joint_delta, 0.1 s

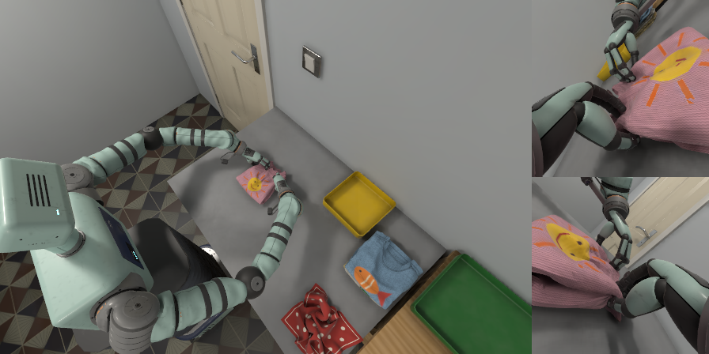R joints 57 27 -42 54 122 -46 -58, 637 -43 25, 21 42 -88, 37 80 47, 2, tips 14 33 104, 19 47 105, 4 48 105. L joints 67 37 -67 63 118 -33 -38, 633 64 23, 16 -25 -95, -50 82 -30, 38, tips 13 -14 104, 17 -64 105, 3 -64 105. Torso joints 233. Base. Camera 371 -455 983, 22 43 -88, 77 -63 -11

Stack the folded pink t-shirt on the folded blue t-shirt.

R500500500500500500500498t502525487i496481491m500491496 L521496475492486491534499t500501500i500500500m500499500 B500500500
